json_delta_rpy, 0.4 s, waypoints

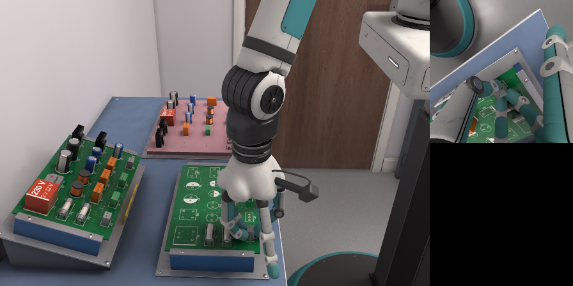R 426 338 46, -1 2 -100, 100 3 -1, 9, tips 0 -13 146, 95 -31 143, 8 10 146, -7 10 146, -90 -29 145. Base. Camera 455 846 516, 5 -86 -51, -100 -5 -1

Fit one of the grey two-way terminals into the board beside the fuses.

{"arm": {"position": {"x": 0.5, "y": 0.2, "z": -2.1}, "grip": 0.07, "thumb": {"thumb_x": 0.0, "thumb_y": -1.2, "thumb_z": 0.1}, "index": {"index_x": 1.0, "index_y": 0.0, "index_z": 0.0}, "middle": {"middle_x": 0.5, "middle_y": 1.2, "middle_z": 0.1}, "ring": {"ring_x": -0.6, "ring_y": 1.2, "ring_z": 0.1}, "little": {"little_x": 0.0, "little_y": 0.1, "little_z": 0.1}}, "base": {"forward": 0.2, "left": -0.1, "turn_left": 0.0}}
